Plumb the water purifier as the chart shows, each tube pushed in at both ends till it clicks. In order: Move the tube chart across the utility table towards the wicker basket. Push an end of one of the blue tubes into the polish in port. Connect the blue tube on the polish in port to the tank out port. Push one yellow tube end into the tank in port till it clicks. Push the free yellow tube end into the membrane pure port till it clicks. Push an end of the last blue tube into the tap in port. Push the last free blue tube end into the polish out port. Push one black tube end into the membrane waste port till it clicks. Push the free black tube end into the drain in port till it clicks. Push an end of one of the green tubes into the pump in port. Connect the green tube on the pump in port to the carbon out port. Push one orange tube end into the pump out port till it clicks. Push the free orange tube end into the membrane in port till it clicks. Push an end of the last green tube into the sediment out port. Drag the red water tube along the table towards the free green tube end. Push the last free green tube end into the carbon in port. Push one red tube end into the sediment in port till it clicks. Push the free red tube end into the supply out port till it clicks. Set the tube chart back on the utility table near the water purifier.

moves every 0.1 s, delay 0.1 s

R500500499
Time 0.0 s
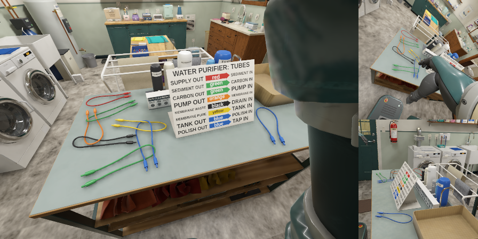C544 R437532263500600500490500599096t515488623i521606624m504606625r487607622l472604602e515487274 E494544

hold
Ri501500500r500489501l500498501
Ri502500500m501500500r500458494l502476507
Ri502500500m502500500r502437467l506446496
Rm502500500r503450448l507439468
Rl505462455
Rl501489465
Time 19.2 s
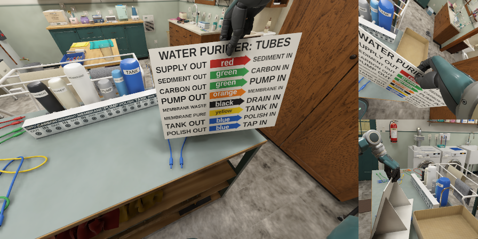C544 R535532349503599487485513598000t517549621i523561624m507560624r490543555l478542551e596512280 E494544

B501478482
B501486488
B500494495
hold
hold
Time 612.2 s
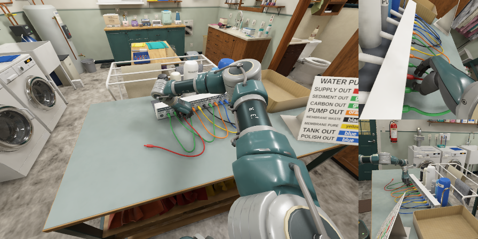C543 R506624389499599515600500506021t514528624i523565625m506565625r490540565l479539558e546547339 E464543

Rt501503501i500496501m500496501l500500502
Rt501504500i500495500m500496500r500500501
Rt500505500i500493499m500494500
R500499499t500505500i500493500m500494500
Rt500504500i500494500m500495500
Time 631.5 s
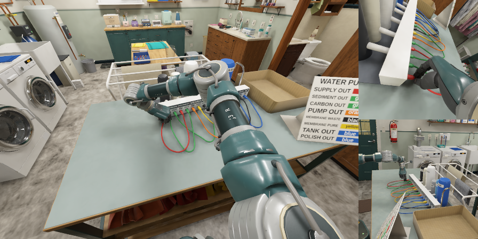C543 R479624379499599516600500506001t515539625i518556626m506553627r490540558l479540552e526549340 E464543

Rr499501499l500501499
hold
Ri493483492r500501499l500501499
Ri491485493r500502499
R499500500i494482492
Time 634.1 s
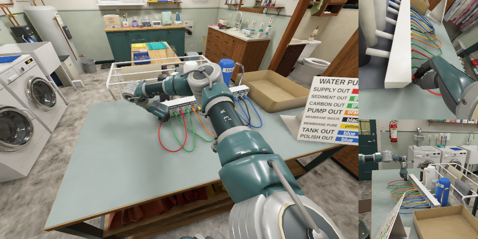C543 R478623382501599516600500494001t515539625i520555626m507554627r490543556l478542551e521550341 E464543

R499500503501495500500
R500501501500490500500
R502501499500490500500
R502501498500493500500
R502501498500496500500
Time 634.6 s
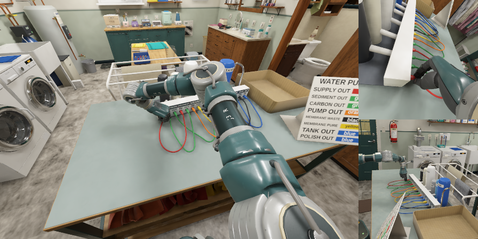C543 R479623381499599515600500506001t515538625i520555626m507554627r490543556l478542551e525549341 E464543

hold
hold
hold
R500500500500501500500t504535483i499482492m498483490l500500501
R499500501500502500500t502517492i501494496m499495494r500498503l501498502
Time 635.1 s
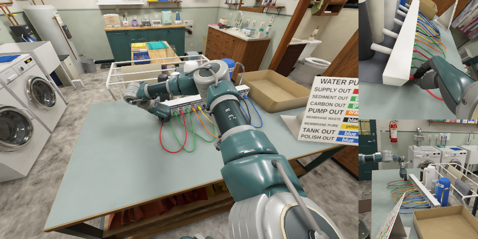C543 R479623381499599515600500508001t515538625i520555626m507554627r490543556l478542551e526548340 E464543

R499501500t500494498i503509499m500510498r500499505l500499504
R499500499501502500500t500486499i502514499m500514498r500498506l500498505
R499499499501501500500t500483500i502515500m500514500l500499504
R499497496500499500500t500488500i501508500r500500502l500500502
R501488492499495500500t500496500r500500502l501500502
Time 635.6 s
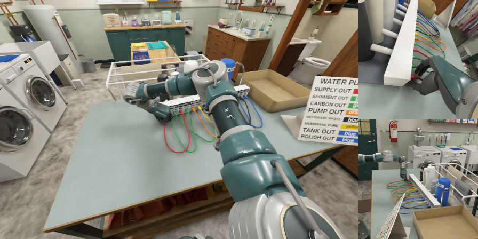C543 R478623380499599516600500507031t515524624i523570625m506569625r490540563l478539557e525548340 E464543

R505478487497490500500t500501500m500503500r500500502
R510476477496486501500m500499500r500500502l501500502
R514481467495483501500r500500502e532483497
R514486464496484501500l500500501
R512489468496487501500
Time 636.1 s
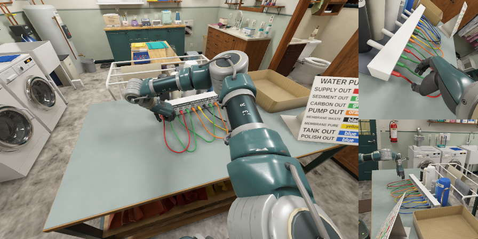C543 R484613368495599509595503530031t515524624i524570625m506570625r490541566l479539559e539540339 E464543

R507494480497493500500
hold
hold
R499500499500500500500
hold
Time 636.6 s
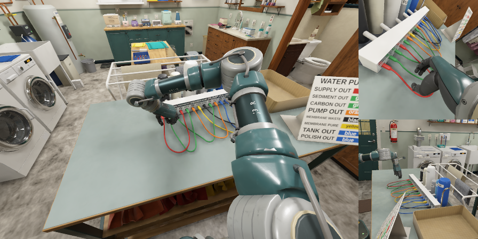C543 R485612363494600506593503536030t515524624i524570625m506570625r490541566l478539559e542539338 E464543

hold
hold
hold
R500497499
R500492499e500493500
R500487498e500486500
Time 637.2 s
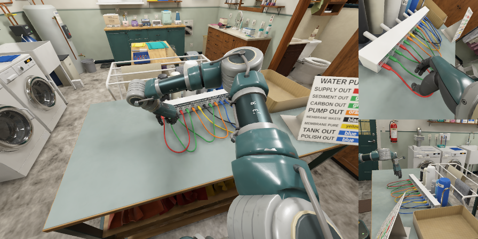C543 R485611364494600506593504536030t515524624i524570625m506570625r490541566l478539559e543539338 E464543

R500482498e499482500
R500478498e500481500
R499473499e501479500
R499474499e500478500
R500478499e500479500
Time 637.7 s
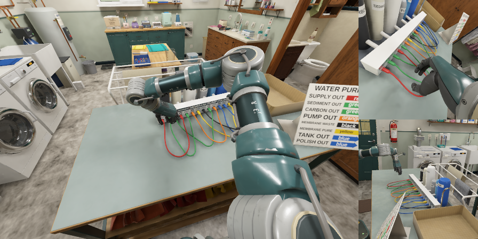C543 R485610364494600506593504536030t515524624i524570625m506570625r490541566l478539559e543539338 E464543

R500479498e500480500
R500478498e500480500
R500479498e500480500
R500481499e500481500
R500481499e500482500
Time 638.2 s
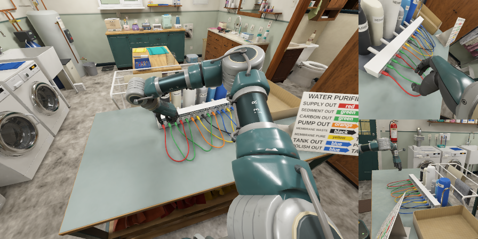C543 R485610363494600506593504536030t515524624i524570625m506570625r490541566l478539559e543538338 E464543

R500482499e500483501
R500478498e500481501
R500476498e500478500
R500477498e500479500
R499480498e500481500
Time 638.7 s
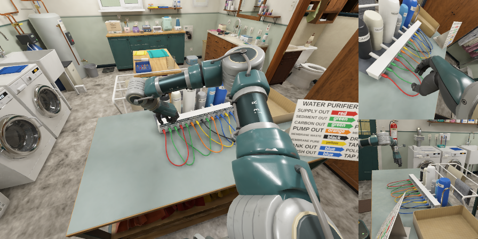C543 R485610363494600506593504536030t515524624i524570625m506570625r490541566l478539559e543538338 E464543

R499481499e500482500
R500481499e500483500
R500481498e500483500
R500482498e500484501
R500481498e500481501
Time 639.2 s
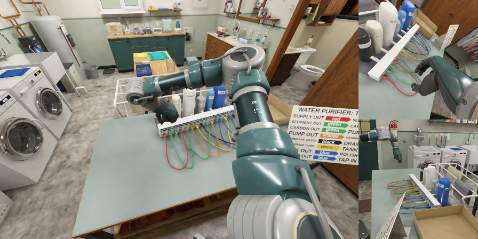C543 R485610363494600506593504536030t515524624i524570625m506570625r490541566l478539559e543538338 E464543

R500477499e500478500
R500478498e500479500
R499479498e500480500
R500481498e500481501
R500483498e499482501
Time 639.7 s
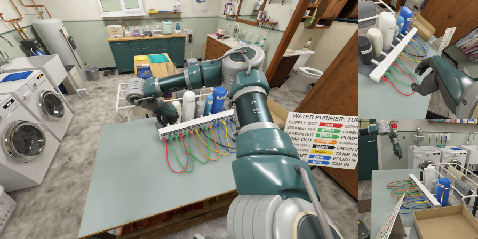C543 R485610363494600506593504536030t515524624i524570625m506570625r490541566l478539559e542538338 E464543

R500488498e499486501
R500494498
hold
hold
hold
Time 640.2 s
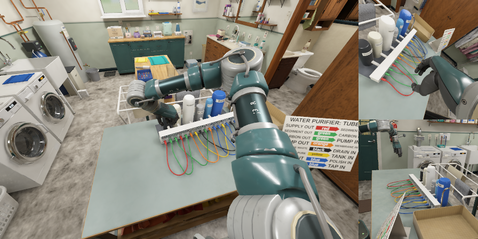C543 R486612363494600506593504536030t515524624i524570625m506570625r490541566l478539559e542539338 E464543

R499498498
B500498499
B498492496
B496483492
B494474488
B493467484
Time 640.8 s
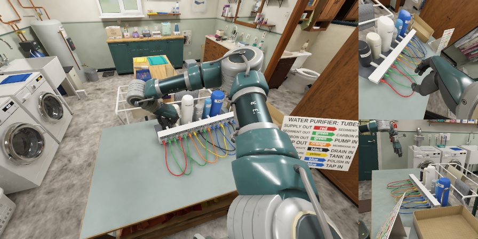C543 R486612364494600506593503536030t515524624i524570625m506570625r490541566l478539559e547539339 E464543

B492461482
B491456480
B490454479
B489453478
B489453478
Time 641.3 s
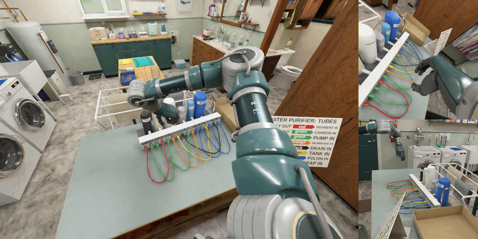C543 R486612363494600506593504536030t515524624i524570625m506570625r490541566l478539559e546539338 E464543

B490455479
B491459481
B492464483
B493470486
B495478489
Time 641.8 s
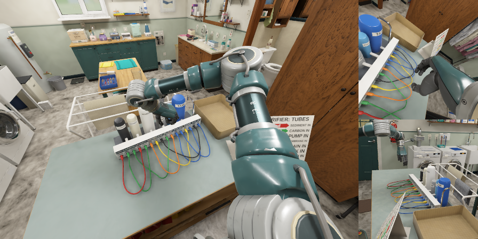C543 R485612363494600506593504536030t515524624i524570625m506570625r490541566l478539559e541539338 E464543

B497486493
B499494497
B500495498
B500490495
B501480491
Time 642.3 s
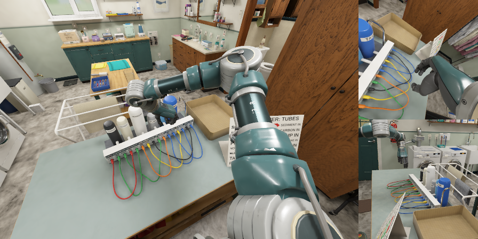C543 R485612363494600506593503536030t515524624i524570625m506570625r490541566l478539559e543539339 E464543

B501471487
B501463483
B500458481
B500455479
B500453478
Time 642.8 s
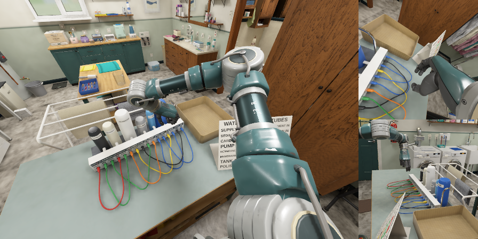C543 R486612364494600506593504536030t515524624i524570625m506570625r490541566l478539559e546539339 E464543

B500453478
B500454479
B500456479
B501459481
B501464483
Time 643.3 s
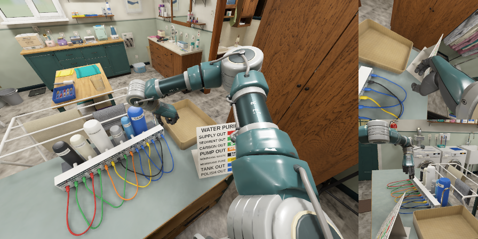C543 R485612363494600506593504536030t515524624i524570625m506570625r490541566l478539559e544539339 E464543

B501471487
B500479490
B500487494
hold
hold
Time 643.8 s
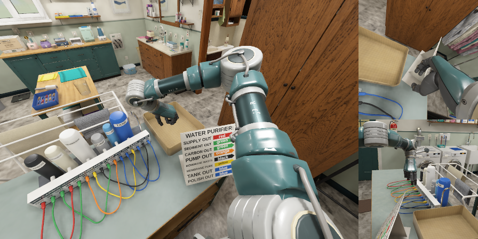C543 R485612363494600506593504536030t515524624i524570625m506570625r490541566l478539559e541539338 E464543

hold
hold
hold
hold
hold
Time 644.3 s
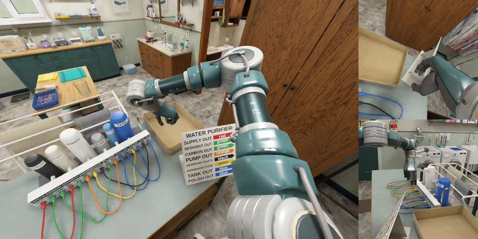C543 R485612363494600506593504536030t515524624i524570625m506570625r490541566l478539559e542539338 E464543

hold
hold
E503501
E521509
E552523
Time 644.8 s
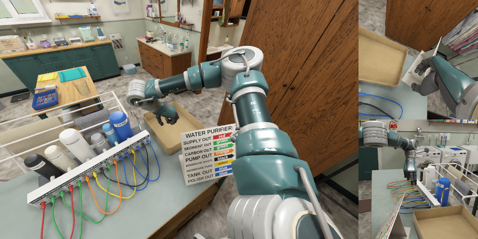C544 R488612364494600506594504535030t515524624i524570625m506570625r490541566l478539559e544539337 E465543

E585538
E607548
E610549
E593541
E560526
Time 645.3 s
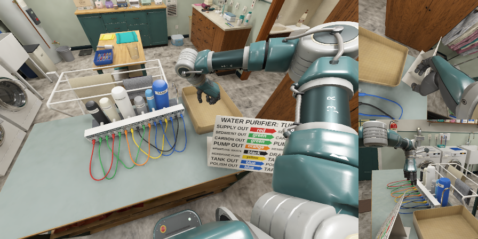C555 R545608359497600508600504491030t515524624i524570625m506570625r490541566l478539559e585535311 E490555

hold
hold
hold
hold
hold
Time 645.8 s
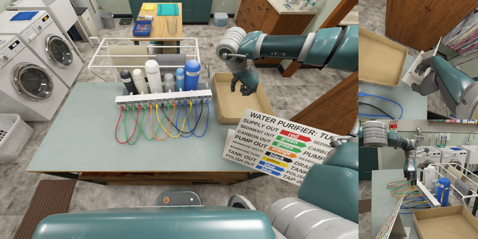C559 R564607351498600508597504476030t515524624i524570625m506570625r490541566l478539559e596534298 E499558

hold
E498500
E483499
E456497
E421495
E389493
E368491
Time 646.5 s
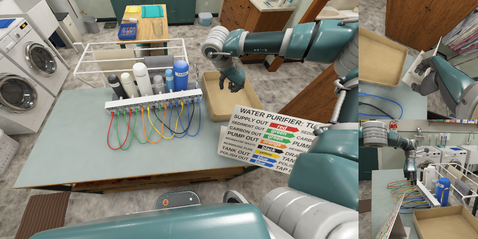C558 R540607361497600508600504496030t515524624i524570625m506570625r490541566l478539559e582535315 E488558

E360490
E368490
E389492
E423495
hold
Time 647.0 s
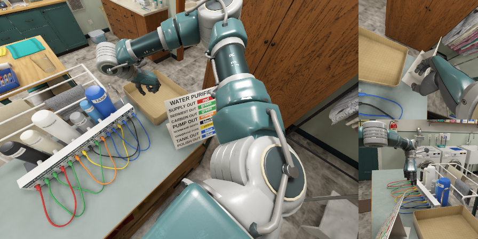C555 R448608355492600504579504562030t515524624i524570625m506570625r490541566l478539559e510535348 E447555

hold
hold
hold
hold
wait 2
R513500506499493501500t500494500i500505500m500505500
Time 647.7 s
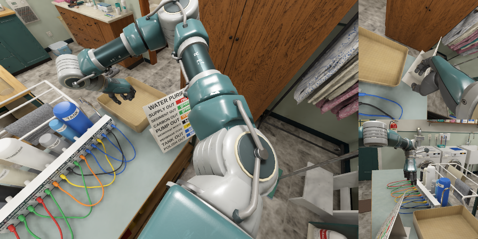C555 R440608352492600503575504567030t515524624i524570625m506570625r490541566l478539559e502535348 E444555

R526500514497486502500
R537499521495478503500
R540499523494474503500
R538499522493471503500
R534500520493471502500
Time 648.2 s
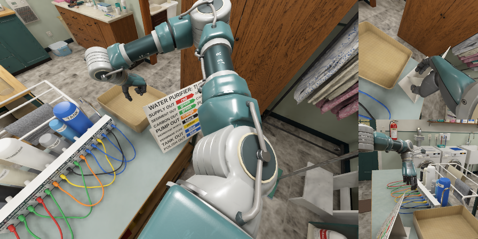C555 R457608362489599490544514589041t515519624i524575625m506575625r490541566l478539559e532540350 E444555

R531500519493471501500
R530500519493470500500
R531500519493470500500
R532500519493471499500
R532500519494471498500
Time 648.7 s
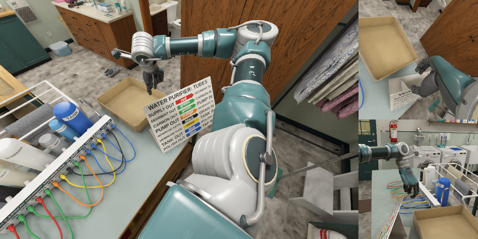C555 R473608372499596473494527596041t515519624i524575625m506575625r490541566l478539559e558551344 E444555

R532501520494470497500
R535501521494470496500
R537502522495472496500
R534502520496479497500
R528502516498486498500
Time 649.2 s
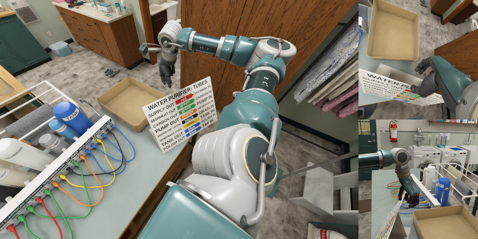C555 R490609383518593467454537581041t515519624i524575625m506575625r490541566l478539559e567557339 E444555

R517501508499492499500
R506500501500497499500
hold
hold
hold
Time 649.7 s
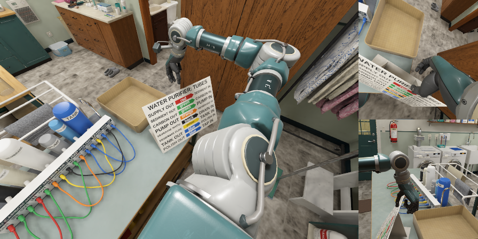C555 R496610387523592467448540576041t515519624i524575625m506575625r490541566l478539559e568558338 E444555

R504511493
R508522488t500503500i500499500m500498500e509511492
R510526486t500505500i500496500m500495500
R508523487
R507522487i500497500
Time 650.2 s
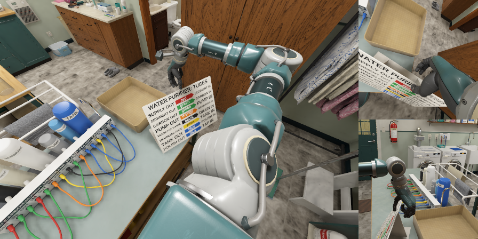C555 R499619382523592467448540576034t515523624i524572625m506571625r490541566l478539559e572561335 E444555

R506519489t500504499i500499500m500498499
R505512492t501516496i499494499m500493498r500500498l501500498
Rt500502500i500500501m500499500r500499500l501500500
Rt501510498i500494499m500495499r500500499l500500499
Rt499492502i501500501m500500501r500500501l500500501
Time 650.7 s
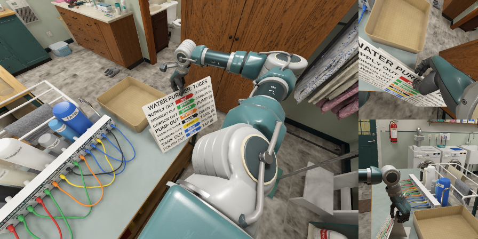C555 R501624380523592467448540576022t516531623i523569625m506567624r490540565l479539559e574562334 E444555

Ri500496500m500497501
Rm500498502r500500501
Ri500496500m500496500
Ri500496500m500495500
Ri500496500m500494500
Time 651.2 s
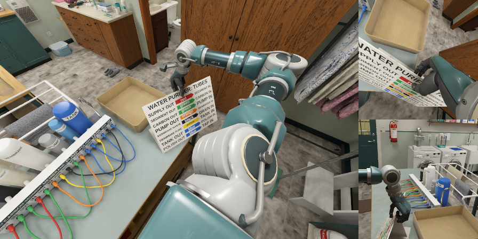C555 R501624380523592467448540576023t515525624i524564625m506562625r490540566l479539559e574562334 E444555

Ri500496500m500495500
Ri500496500m500495500
Ri500496500m500495500
Ri500495500m500495500
Ri500495500m500496500
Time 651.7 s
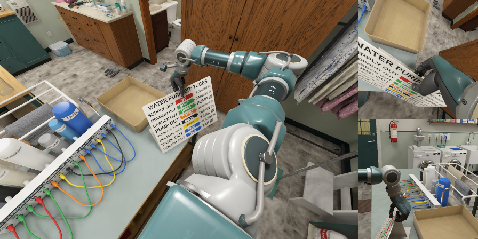C555 R501624380523592467448540576015t515524624i524557625m506553626r490540566l479539559e574562334 E444555

Ri500495500
Rt500502500i500498500
Rt501513497i499496498m499495497r500500499l500500499
Rt500504500i500498500m500499500r500500501l500500501
Rt500505501
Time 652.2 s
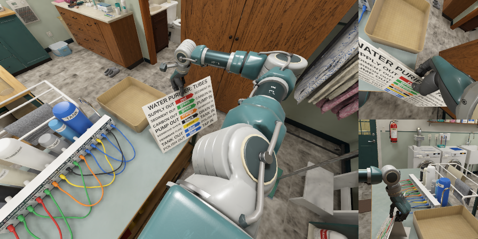C555 R501624380523592467448540576004t515531623i523551624m506549624r490540565l479539559e574562334 E444555

Rt500502500i500501500m501500500
Rt502520494i498491496m499492495r500500498l500500498
Rt504534484i495484492m498483490r500500497l501500497
Rt505538480i495482491m497481488r500500497
Rt505536481m497481488r500500497l501501497
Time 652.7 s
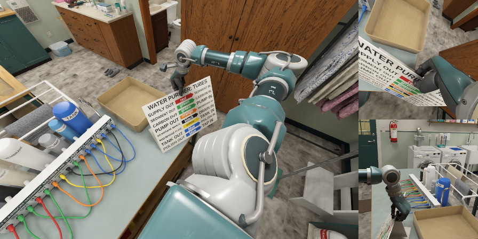C555 R501624380523592467448540576000t515536623i525548624m506547624r490540564l479539558e574562333 E444555

Rr500500497
Rr500500497l500500498
R501499497r500500497l500500498
R506494489504500503500
R512489480508500505500r500501497l500501498
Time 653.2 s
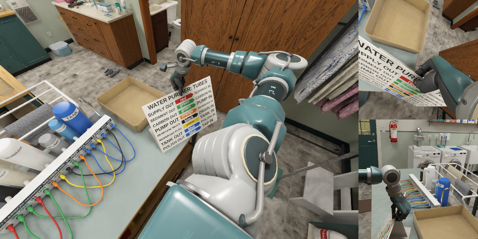C555 R502624378521593469447537576000t515536623i523548624m507547624r490540560l479540554e577564331 E444555

R517486474510500507500
R518486473510500507500l500501498
R517488473510500507500r499501498
R515487475509500506500
R511478482506500504500e514514472
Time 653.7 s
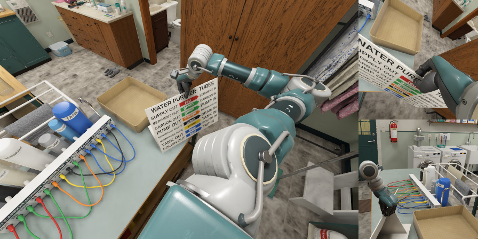C555 R509618368510598485444518581000t515536623i523548624m507547624r490541557l478541552e591574312 E444555

R505469491503500502500r500502499l500501499e506507488
R500466497501500501500e499501501
R499471499e497498506
R499481499
R499492499
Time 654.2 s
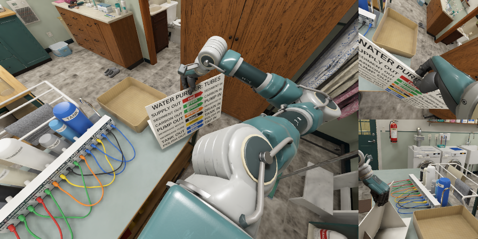C555 R511604364507599490444512582000t515536623i523548624m507547624r490543556l478542551e592576310 E444555

hold
hold
hold
hold
R499499499
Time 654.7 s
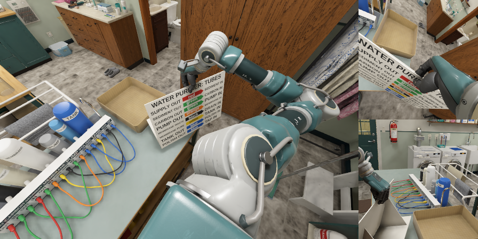C555 R511604364507599490444513582000t515536623i523548624m507547624r490543556l478542551e592575310 E444555

hold
R499499499
hold
hold
R487493494500499500500t504535482
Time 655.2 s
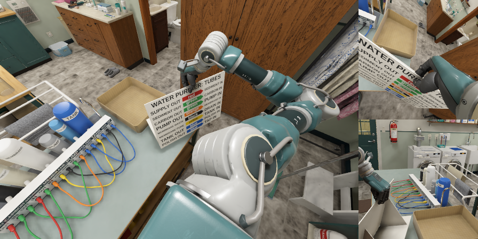C555 R511604365507599490444513582000t515536623i523548624m507547624r490543556l478542551e591575311 E444555

R475487488500498500500
R465483483500497499500e485490526
R462482482500497500500
R461481482500497500500
R462481482500497500500
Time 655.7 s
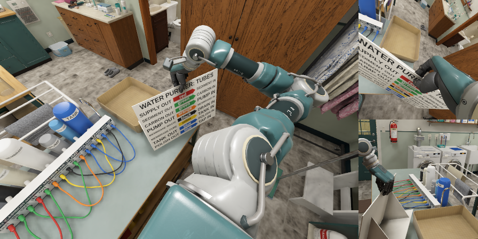C555 R497597358507599490440512579000t515536623i523548624m507547624r490543556l478542551e584569323 E444555

R462481481500496500500
R462481481500496500500
R462481481500495500500
R462481481500495500500
R462481481500496500500
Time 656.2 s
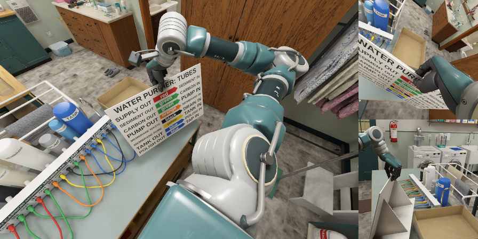C555 R475587348509599491434513574000t515536623i523548624m507547624r490543556l478542551e568556338 E444555

R462481481500496500500
R462482480500495500500
R463483480500495501500e464477513
R463485478500495501500e465475510
R463487477500495501500
